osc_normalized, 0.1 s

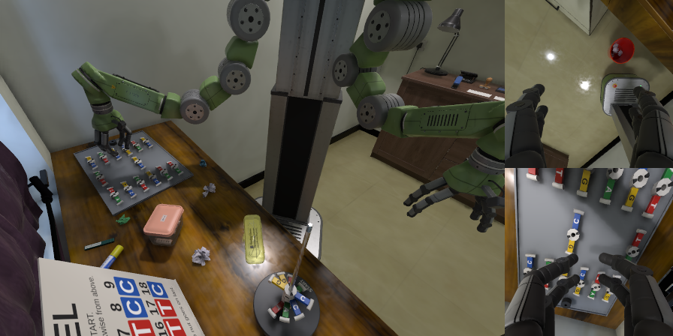R 286 -631 89, -2 -4 -100, 98 -22 -1, 30, tips 18 -23 147, 18 23 147, -18 22 146, -18 -22 146. L 358 388 157, 0 0 -100, 0 -100 0, 126, tips 18 74 147, 18 -74 147, -18 -74 147, -18 74 147. Base. Camera 840 27 579, -76 -19 -63, -27 96 3

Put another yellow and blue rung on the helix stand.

[-0.044, -0.084, -0.044, 0.000, 0.004, -0.100, 0.52, 0.000, 0.000, 0.000, 0.000, 0.000, 0.000, 0.000, 0.000, 0.000, 0.000, 0.000, 0.000, 0.000, 0.000, 0.000, 0.000, 0.000, 0.000, -1.00, 0.000, 0.000, 0.000, 0.000, 0.000, 0.000, 0.000, 0.000, 0.000, 0.000, 0.000, 0.000, 0.000, 0.000, 0.000]
